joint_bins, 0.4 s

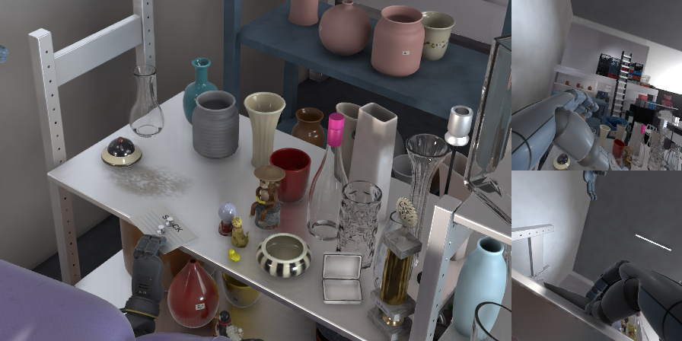R joints 64 19 -107 96 -68 -93 112, 506 -22 2, 99 14 2, -2 1 100, 0, tips 17 31 106, 26 46 107, 7 46 107. L joints 80 40 -5 122 75 -91 82, 367 206 384, 29 -86 -43, -92 -13 -37, 83, tips 17 11 104, 26 -92 107, 7 -92 107. Torso joints 730. Camera -576 -705 1088, 75 33 -58, 42 -91 3

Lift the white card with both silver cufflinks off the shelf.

123 121 128 110 111 118 141 0 128 133 126 128 125 126 128 127 127 128 128 128 128 128 128 128 255 128 128 128 128 128 128 128 128 128 128
